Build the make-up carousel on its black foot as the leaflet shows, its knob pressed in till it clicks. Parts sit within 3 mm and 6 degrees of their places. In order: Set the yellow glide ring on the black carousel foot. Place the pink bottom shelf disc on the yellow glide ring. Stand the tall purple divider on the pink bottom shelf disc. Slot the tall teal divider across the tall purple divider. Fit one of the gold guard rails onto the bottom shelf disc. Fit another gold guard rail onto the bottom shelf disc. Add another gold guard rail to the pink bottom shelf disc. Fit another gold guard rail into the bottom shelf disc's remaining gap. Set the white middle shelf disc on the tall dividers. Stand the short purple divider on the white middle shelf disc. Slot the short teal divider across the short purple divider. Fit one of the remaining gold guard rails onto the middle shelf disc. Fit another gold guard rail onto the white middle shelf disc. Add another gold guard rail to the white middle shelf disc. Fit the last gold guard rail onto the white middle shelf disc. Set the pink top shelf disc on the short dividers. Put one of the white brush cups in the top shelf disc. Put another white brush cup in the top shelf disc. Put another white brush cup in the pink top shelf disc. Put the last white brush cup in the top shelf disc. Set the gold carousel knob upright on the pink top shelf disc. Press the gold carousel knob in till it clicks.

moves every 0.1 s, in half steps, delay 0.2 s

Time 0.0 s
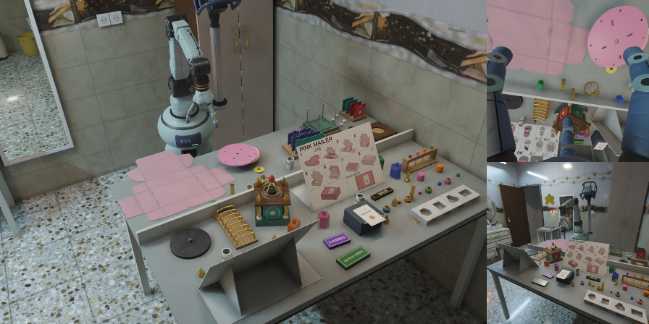C533 R449734691500600499599500517142t500418647i571541647m429541647e418649769

hold
R500492500
R501476498e500478500
R501460498498500499500e501456498
R501456494e501444498
R499472497e503452495
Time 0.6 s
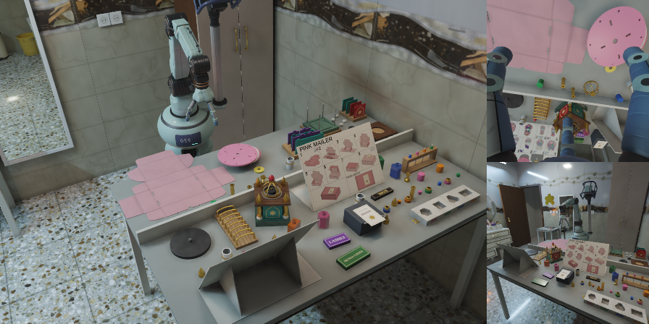C533 R449730691500600499599500517142t500418647i571541647m429541647e418647769

R499486502502500501500e503470495
R499500506
hold
R500498504
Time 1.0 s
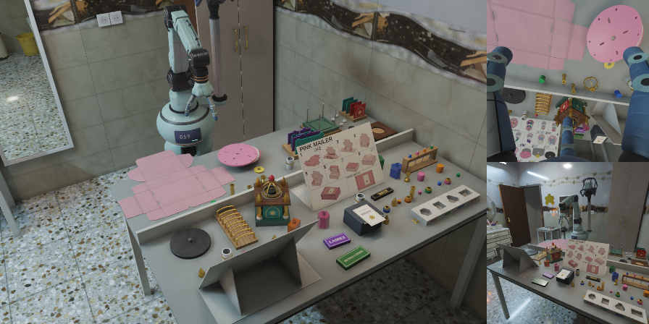C533 R450724690500600499599500517142t500418647i571541647m429541647e418637768

hold
hold
R521520500t500512500i490494500m510494500
R544542504500498500500
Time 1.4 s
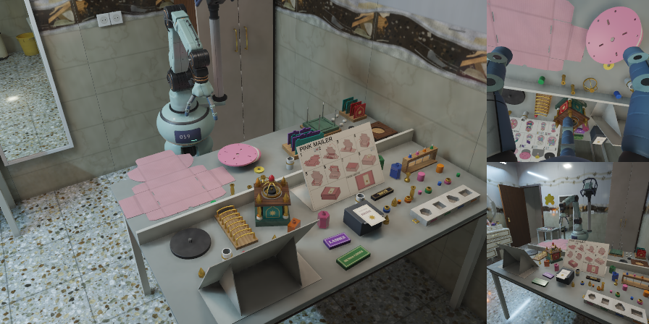C533 R449725691500600499599500517142t500418647i571541647m429541647e418637768

R566566505500496500500t500510499i491495499m509495499
R580582504500494500500t500507499i491495499m509495499
R589592504500494500500t500506500i490495500m510495500
R593594506501494498500t500506500i490494500m510494500
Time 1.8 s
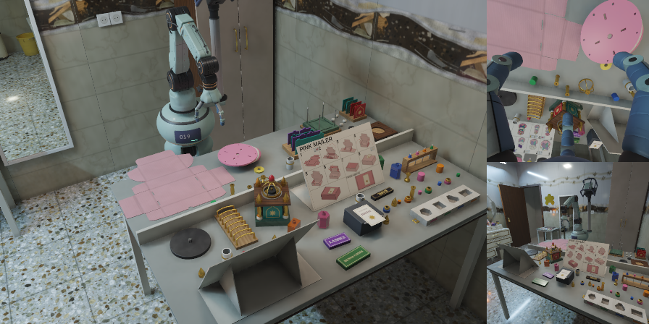C533 R460736692500600499598500519122t500431647i560534647m440534647e422639764

R593594506501494498500t500506500i489494500m511494500
R594596504500494500500t500507500i490494500m510494500
R594594504500494500500t500508500i490494500m510494500
R591592505499494497500t500508500i496497500m504497500
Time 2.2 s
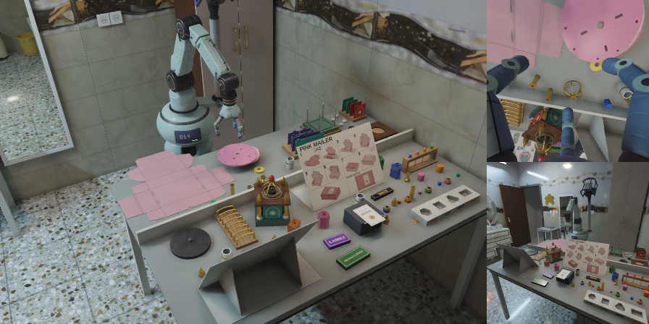C533 R481757693499600500597501523097t500439646i547527647m453527647e435646752

R587588505499494497500t500509500i496497500m504497500
R578578504499494497500t500509500i497498500m504498500
R565566502t500501500i499500500m501500500
R554554502501498498500t500510499i485492497m515492497
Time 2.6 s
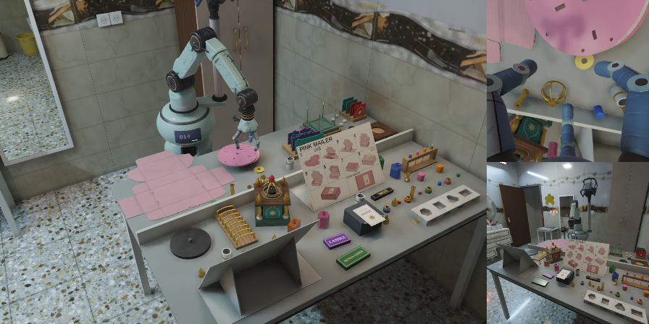C533 R500777694499600500596501528079t500450647i540523647m460523647e451659743

R542542503t500505500i498499500m501499500
R531530501498498499500t500512498i487492497m513493497
R516518500498498499500t500500501i506503501m494503501
Rt500498501
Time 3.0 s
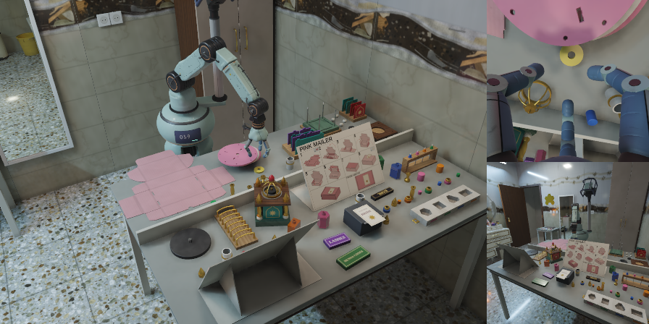C533 R511788695499600501596500529062t500458646i532519646m467519646e461669739

hold
Rt500498500
R500502500i501501500m499501500
R502518501
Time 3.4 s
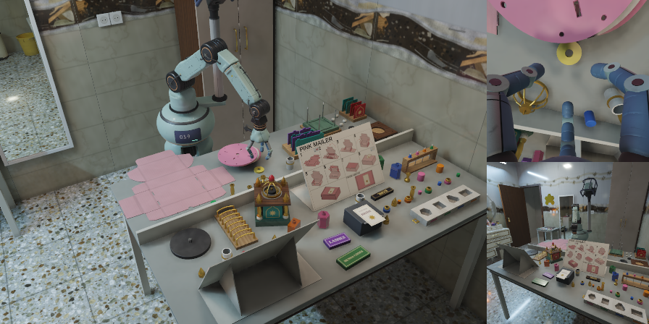C533 R513789695500600500595500530069t500458647i537521646m463521646e462671739

R501534503
R501542503
R501544503
R502544501498500499500
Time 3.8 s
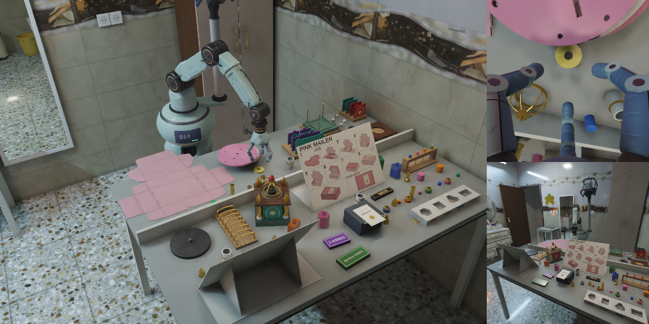C533 R513794696500600501595500530070t500457647i537521646m463521646e463673738

R500546500
R500544500
R500540500
R499534502
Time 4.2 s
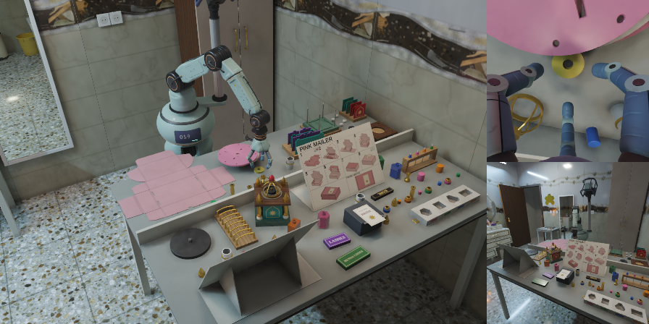C533 R513804696500600500595500530070t500457647i537521646m463522646e466679736

R500524500
R500512500
hold
hold
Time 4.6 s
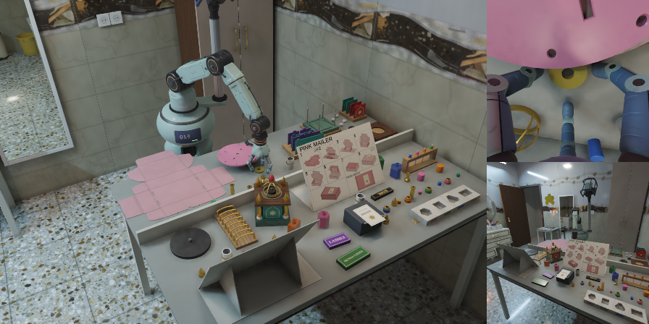C533 R513811696500600500595500530070t500457647i537521646m463522646e468684734

R500500500
R500502500
R500506500
R500506500
R500506500
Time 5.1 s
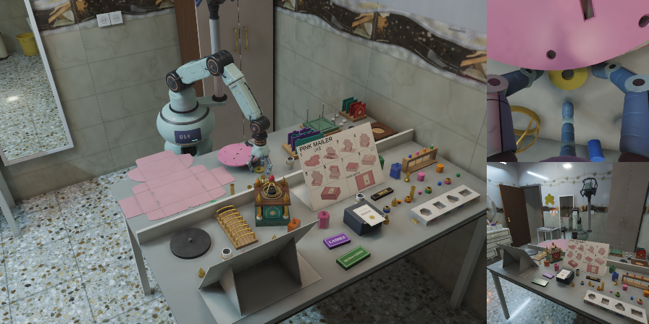C533 R513811696500600500595500530070t500457647i537521646m463522646e469684734

R500508500
R500508500
R500500500
hold
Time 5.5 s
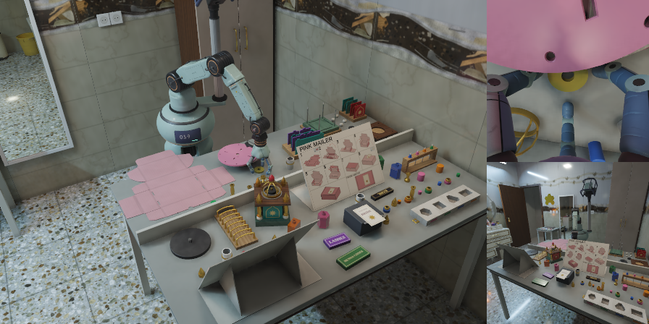C533 R513812696500600500595500530070t500457647i537521646m463521646e469685733

R500500500
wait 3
R496500503t500505500i496498500m504498500
R495500504
R496500503t500505500i496498500m504498500
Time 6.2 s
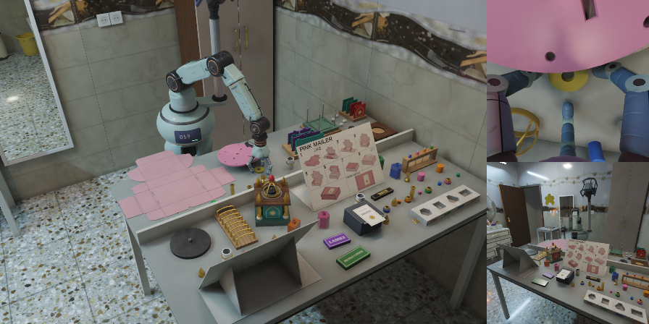C533 R513812696500600500595500530070t500457647i537522646m463522646e469685733

R499500502t500505500i496498500m504498500
Rt500505500i496498500m504498500
Rt500505500i496497500m504497500
Rt500505500i496497500m504497500
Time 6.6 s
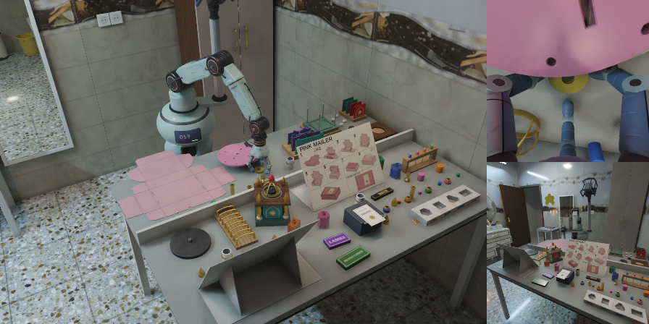C533 R512812696500600500595500530060t500463647i533519646m467520646e469684734

Rt500505500i496497500m504498500
Rt500505500i496498500m504498500
Rt500501500i501500500m501500500
Rt500504499i496497499m504498499
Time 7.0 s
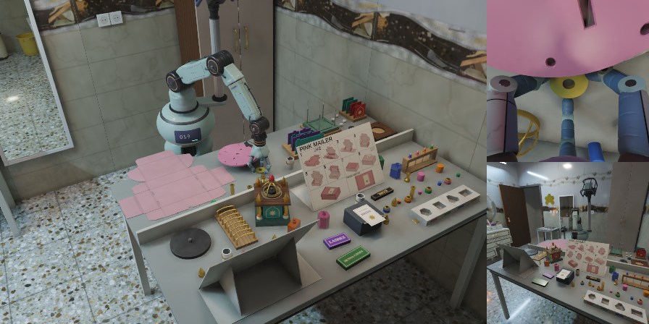C533 R512812697500600500595500530049t500469647i529517647m471517646e469684734

Rt500506498i492495498m507496498
hold
Rt500506498i492495498m507495498
hold
Rm507496498
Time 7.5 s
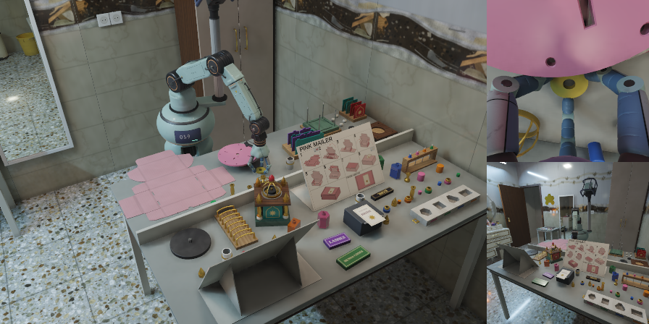C533 R512812697500600500595500530047t500470647i528516647m473516646e469684734

Rt500508497i490494496m510495497
Rt500515495i481489493m518490493
Rt500521491i473485487m525485487
Rm525485487
Rt500516494i479488490m520489491
Rt500517493i478487489m521488490
Rt500518492i477486488m522488489
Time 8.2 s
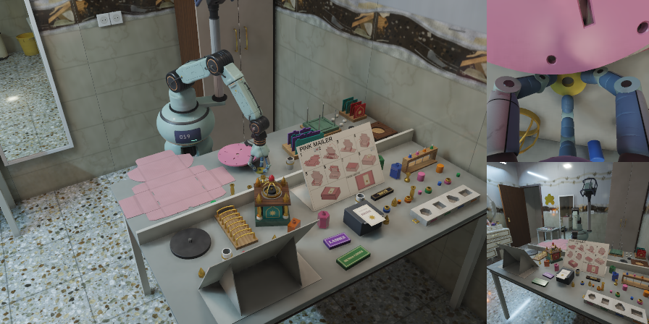C533 R512811696500600500595500530036t500475645i524514645m477513645e468684734

R500504500
R500482500
R500454500
R500420500
R498398499
R483392497502506501500
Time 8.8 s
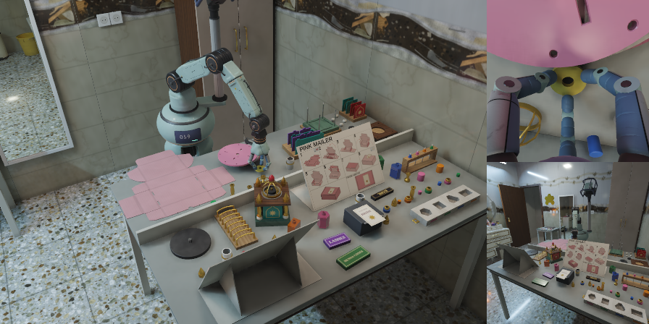C533 R512807696500600500595500530036t500475645i523514645m477513645e467681735

R464402494502512501500
R443424487500516500500
R427456487502518501500
R427474487502518501500
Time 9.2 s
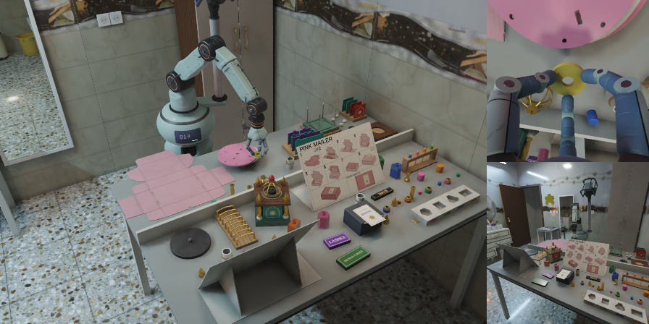C533 R509784696500600500597500526036t500475645i523514646m477513645e458666741

R436482487499514502500
R450488491499512502500
R463492493502508501500
R480496495502504501500
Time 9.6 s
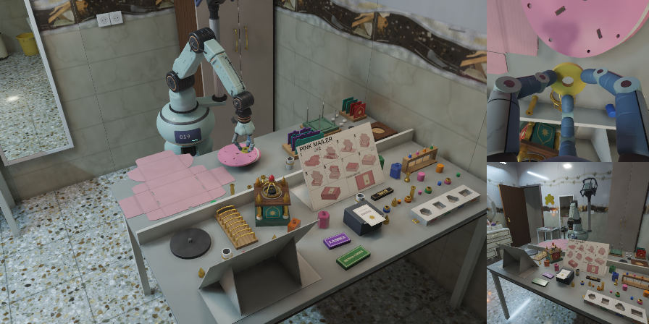C533 R493777693500600500599500513036t500475645i523514646m477513645e448659742

R494498499
hold
hold
hold
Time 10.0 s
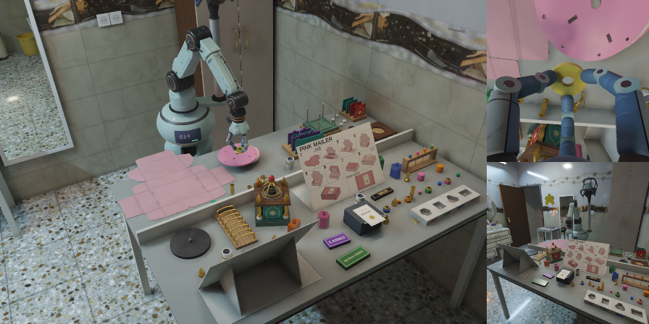C533 R488776692500600501600500509036t500475645i523514646m477513645e446657742

B498497496
B495491488
B491484480
B487478473
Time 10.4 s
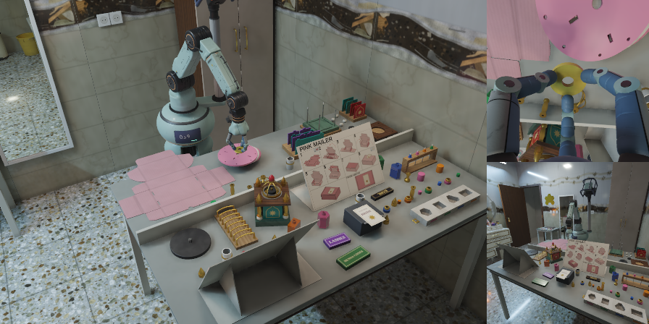C533 R487776691500600501600500509036t500475645i523514646m477513645e445657742

B484474467
B482471462
B481468459
B480467457
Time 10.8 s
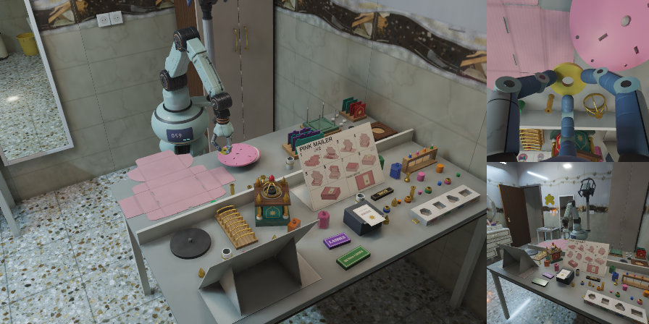C533 R466776689500600501600500500036t500475645i523514646m477513645e432657743

B480466457
B480468458
B482471462
B485475467
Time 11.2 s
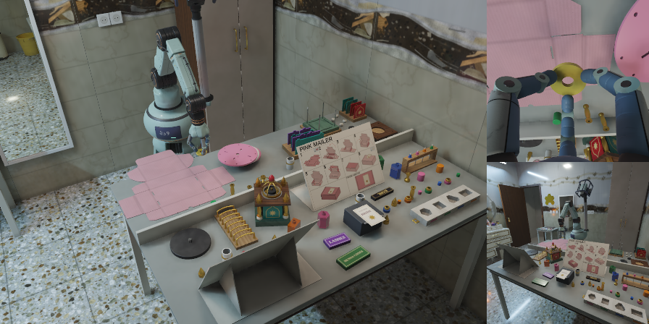C533 R437776689500600501599500487036t500475645i523514646m477513645e410657748

B488479473
B491485481
B495491489
hold
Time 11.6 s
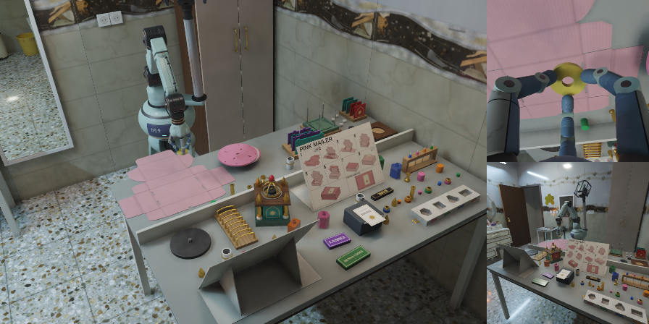C533 R416775692500600500597500477036t500475645i523514646m477513645e393657753

B502498499
B506494497
B511489495
B515484493
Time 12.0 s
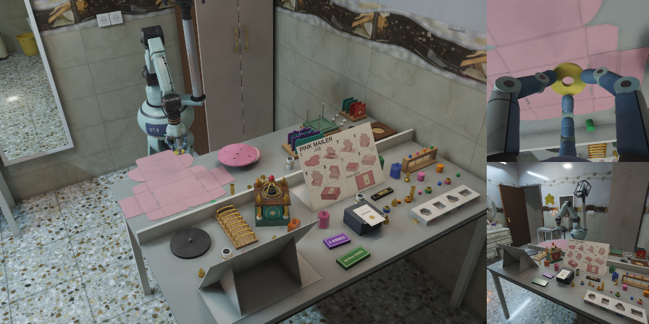C533 R413776692500600500597500476036t500475645i523514646m477513645e389657754

B518480491
B520477490
B524474488
B527471487
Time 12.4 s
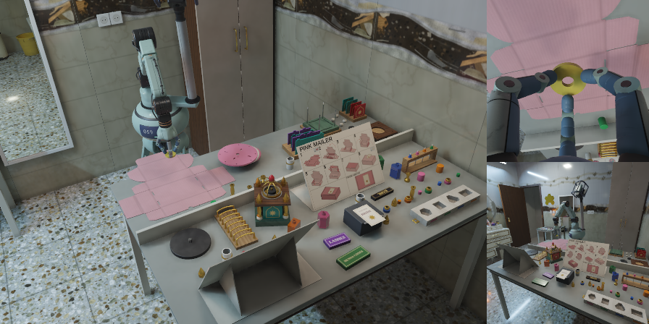C533 R401776686500600500596500473036t500475645i523514646m477513645e381657749

B529469486
B531466485
B533464483
B534463483
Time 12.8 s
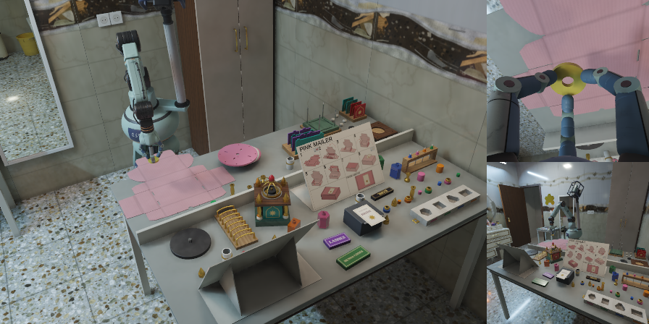C533 R381776675500600500595500470036t500475645i523514646m477513645e364657740

B535462483
B535462483
B534463483
B533463483
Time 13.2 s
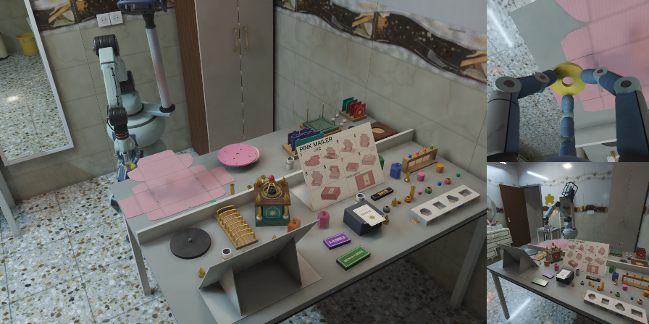C533 R355776663500600500594500465036t500475645i523514646m477513645e342657728

B533464484
B532465485
B530468485
B528469486
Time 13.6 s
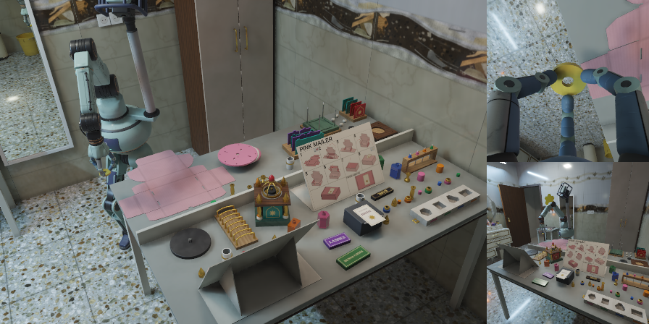C533 R328776652500600500592500460036t500475645i523514646m477513645e319657718

B525472487
B523475489
B520479491
B516484492
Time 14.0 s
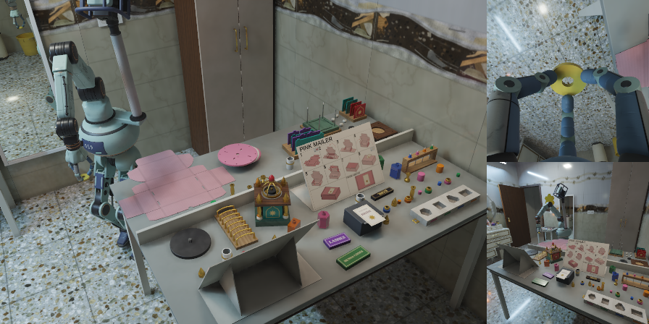C533 R307776645500600500590500456036t500475645i523514646m477513645e299657711

B512487494
B508491496
B505495498
B503498500
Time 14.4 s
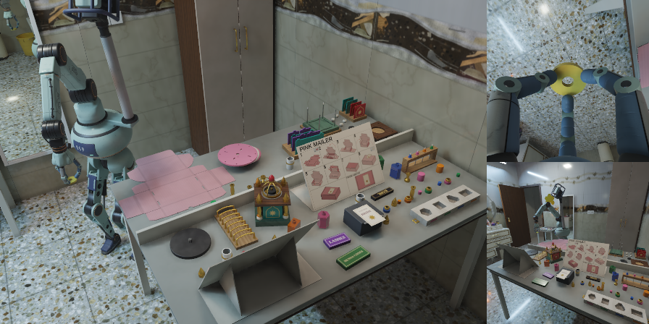C533 R295776641500600501589500454036t500475645i523514646m477513645e288657707

B505498506
B510497514
B517495522
B523492529
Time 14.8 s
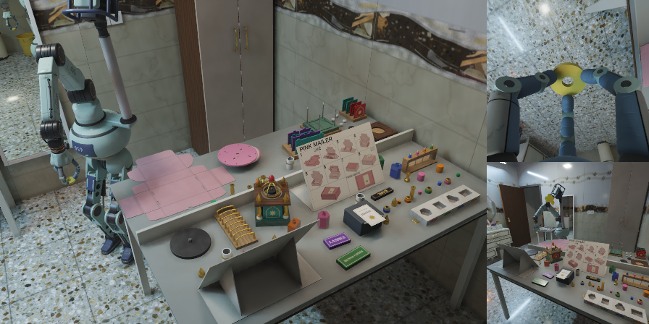C533 R295775640500600500589500455036t500475645i523514646m477513645e285657705

B529490536
B534489542
B540488548
B545487555
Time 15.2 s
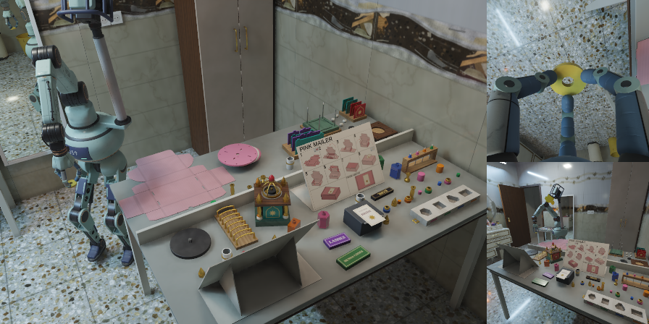C533 R299775633500600500593500464036t500475645i523514646m477513645e284657698

B549486560
B553485566
B556484569
B559483574
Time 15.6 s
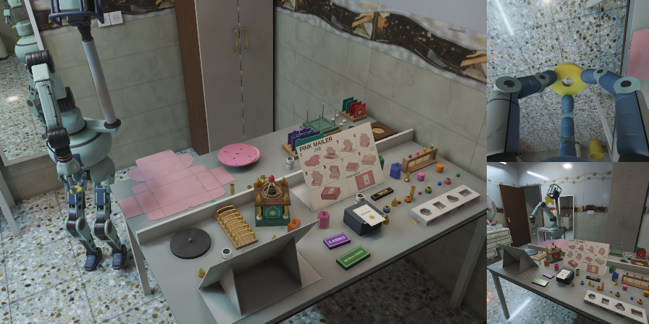C533 R309775621500600500598500481036t500475645i523514646m477513645e283657683

B562483576
B565483580
B566482582
B566482582
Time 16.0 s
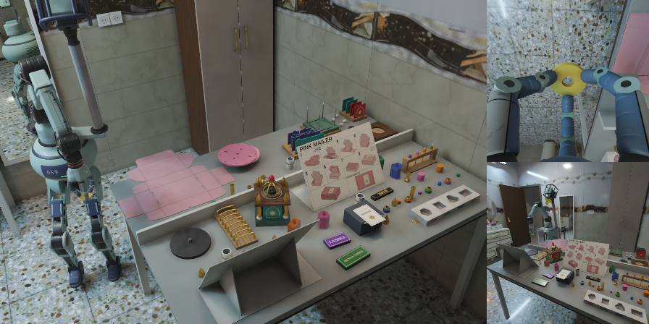C533 R325775609500600500600500503036t500475645i523514646m477513645e285657664

B568482583
B567482582
B567482582
B565483580
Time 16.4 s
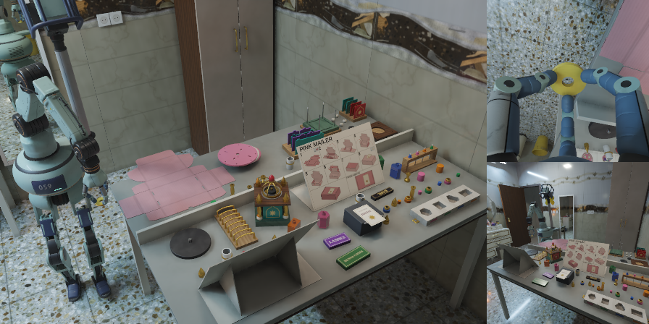C533 R345775599500600500596500528036t500475645i523514646m477513645e293657643

B563483577
B560483574
B557484571
B553485566
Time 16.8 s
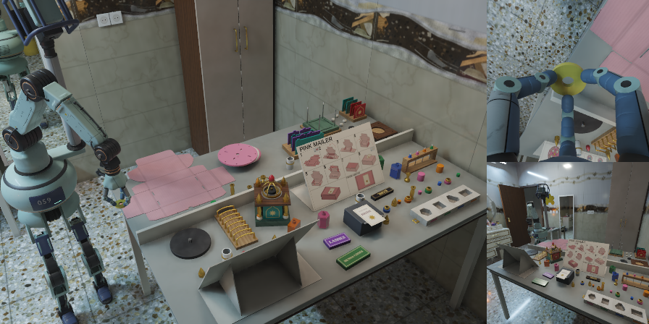C533 R366776595500600500586500551036t500475645i523514646m477513645e305657625

B548486559
B544487555
B539488550
B534490543
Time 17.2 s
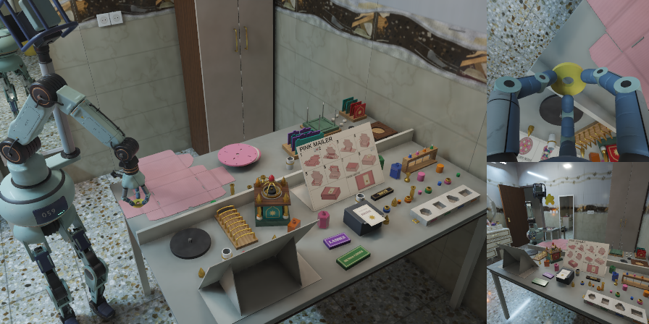C533 R384776596500600500575500567036t500475645i523514646m477513645e318657613

B529491536
B523493528
B517494521
B512496515
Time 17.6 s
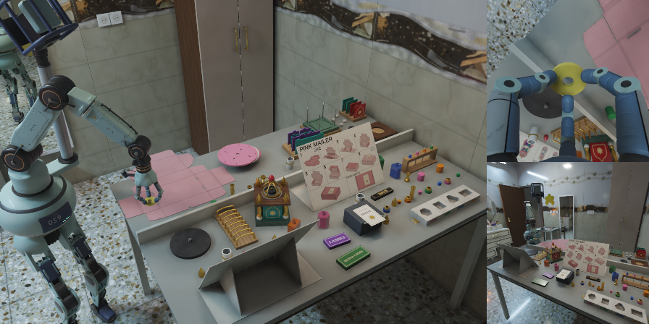C533 R395776599499600500566500575036t500475645i523514646m477513645e328657607

B506498507
hold
hold
hold
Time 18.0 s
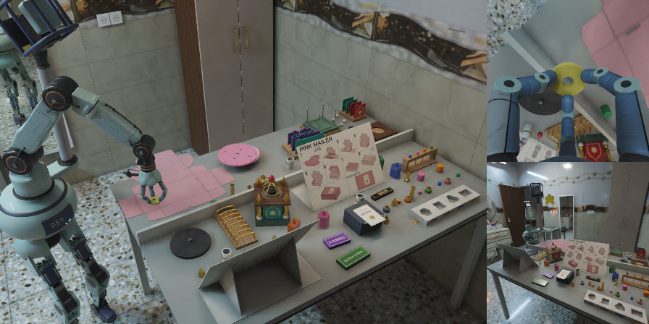C533 R398776599499600500563500578036t500475645i523514646m477513645e332657605

hold
hold
hold
hold
